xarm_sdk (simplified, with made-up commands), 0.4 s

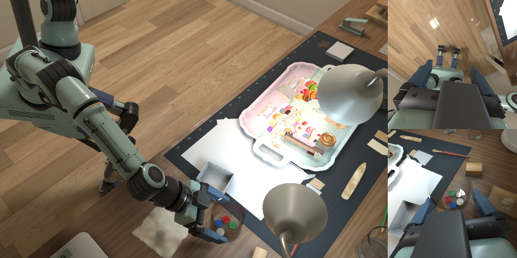R 482 -619 51, 76 -11 -64, -14 -99 0, 94. L 297 -18 366, 0 0 -100, 0 -100 0, 94. Camera 411 -936 798, 1 63 -78, 100 -2 0
right.set_servo_cartesian([481.6, -619.2, 50.9, -180.0, -49.8, -8.2])
right.set_gripper_position(850)
left.set_servo_cartesian([296.9, -17.5, 366.1, 180.0, 0.0, 0.0])
left.set_gripper_position(850)

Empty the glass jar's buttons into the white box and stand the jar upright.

right.set_servo_cartesian([485.9, -619.9, 47.7, -180.0, -49.9, -8.2])
